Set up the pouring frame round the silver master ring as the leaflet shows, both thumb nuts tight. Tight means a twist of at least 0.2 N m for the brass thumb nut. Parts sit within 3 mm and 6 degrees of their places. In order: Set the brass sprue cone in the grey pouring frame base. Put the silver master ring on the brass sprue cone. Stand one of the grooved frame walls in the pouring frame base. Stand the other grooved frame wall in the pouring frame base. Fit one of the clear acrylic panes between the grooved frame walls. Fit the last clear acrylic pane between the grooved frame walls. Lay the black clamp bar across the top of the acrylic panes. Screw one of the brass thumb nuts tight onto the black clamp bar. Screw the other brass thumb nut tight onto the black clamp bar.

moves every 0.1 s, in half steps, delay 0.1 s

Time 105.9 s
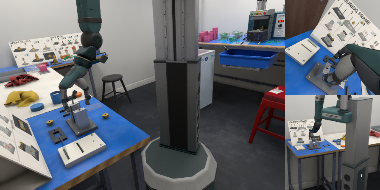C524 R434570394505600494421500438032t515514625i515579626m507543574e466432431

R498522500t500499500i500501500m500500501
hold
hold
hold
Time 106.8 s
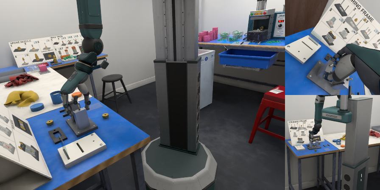C524 R434572394505600494421500438026t515518625i515575626m507543575e466434431

R500500500i500498500
Rt500505499i500495499m500500499
Rt501510498i501492498m500500497
Rt501512498i501489498
Ri501489498m500500497
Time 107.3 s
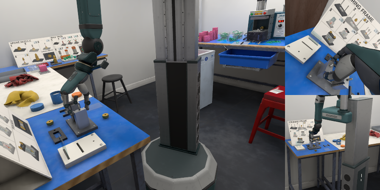C524 R434573394505600494421500438023t515520624i515572626m507543573e466434431

Rt501511498i501488498m500500497
R500500500498502498500m500500497
R500500500497506497500m500500497
R500500502497506497500
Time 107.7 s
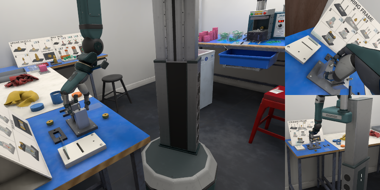C524 R434573394505600493420500440023t515520624i515572626m507543569e466435431

R500500502498506498500m500500497
R500500500498504498500
R500500500m500500497
hold
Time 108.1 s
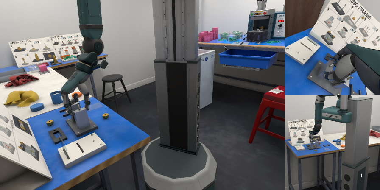C524 R434573394506599491419500442023t515520624i515572626m507543566e466435432

hold
Rt501506499i501494499
Rt499500500i500499500m500500501
Rt500498500i500502500
Rt500496500i500504500
Rt500492500i500510500m500500503
Rt500494500i500508500m500500505
Rt500498500i500504500m500500506
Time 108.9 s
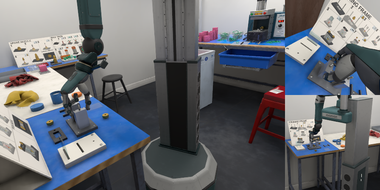C524 R434573394506599491419500442033t515513624i515579626m507543567e466435432

Rm500500505
R500490500m500500504
R500474500
R499458506
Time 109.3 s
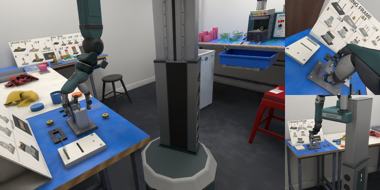C524 R434571394506599491419500442035t515513624i515581626m507543573e466432431

R495450515502502500500
R490454537506504499500
R482466565507508496500
R478480589511510495500
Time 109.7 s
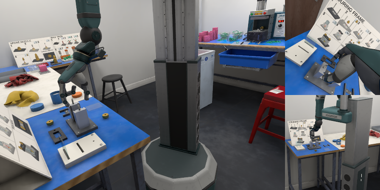C524 R433563397506599492418501443034t515513624i515581626m507543574e465424433

R478494603513512493500
R483510608514512491500
R487526607514510491500
R493544598514508491500
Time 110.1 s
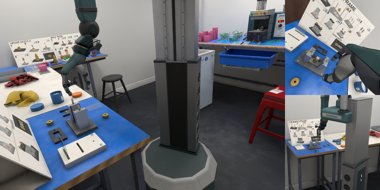C524 R429562420512599501413511451034t515513624i515581626m507543574e456420445

R496562585512508491500
R498574564508504492500
R498580539507502494500
R498574519
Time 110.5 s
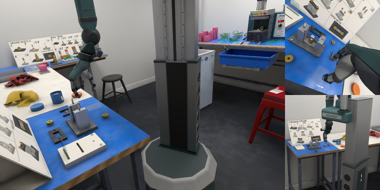C524 R429573435517598507412519456034t515513624i515581626m507543574e452428451

R500558508502500500500
R498540502
R498530500
R500520500
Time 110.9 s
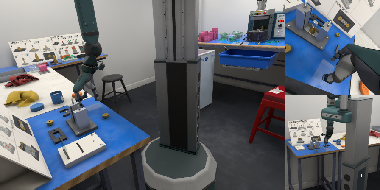C524 R429586437519598509412521456034t515513624i515581626m507543574e452442453

hold
hold
R507500503
R511500504i500500499
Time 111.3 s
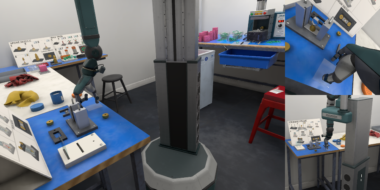C524 R429588437518598509412520456034t515513624i515581626m507543574e452443453

R511500506
R512500508
R512498508
R512500508
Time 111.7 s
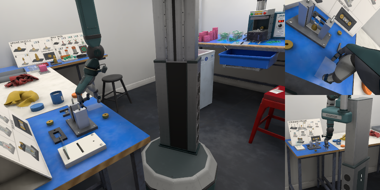C524 R431588438518598509412520456034t515513624i515581625m507543574e452442453

R512500508i500500501
R512500508
R512500508
R512500508
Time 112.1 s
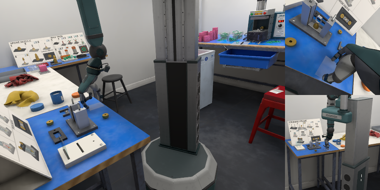C524 R433588440518598509412520456034t515513624i515581626m507543574e452442453

hold
hold
R500502500
Ri500499499
hold
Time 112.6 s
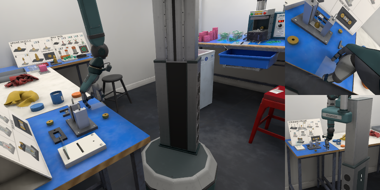C524 R435588441518598509412520456034t515513624i515581626m507543574e452442453

hold
hold
R505500503i500501500
R510500506
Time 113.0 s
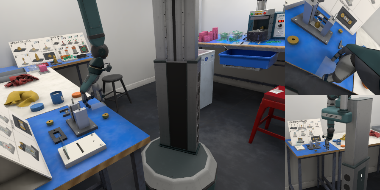C524 R435588441518598509412520456034t515513624i515580625m507543574e452442453

R512500508
R511500506i501500501
R511500506
R511498506
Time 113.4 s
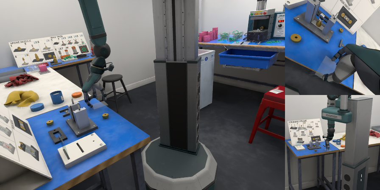C524 R438588442518598509412520456034t515513624i516581626m507543574e452442453

R505490503
R498478498
R493460497i499500500
R495448497
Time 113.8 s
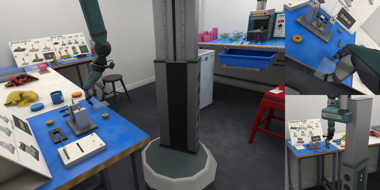C524 R438583442518598509412520456034t515513624i516581626m507543574e451438453

R498448498
R500460500
R500478500
hold
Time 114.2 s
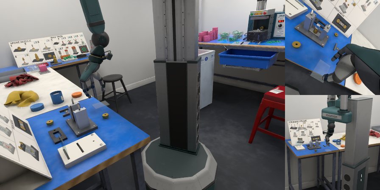C524 R438575442518598509412520456034t515513624i515581626m507543574e451430453

hold
R500500500
hold
R500498500
Re502500502
Re502498502
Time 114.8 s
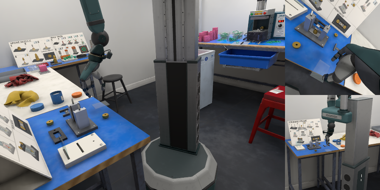C524 R438575442518598509412520456034t515513624i515581626m507543574e451429453

Re502498502
Re502498502
R500498500e504498501
Re504498501
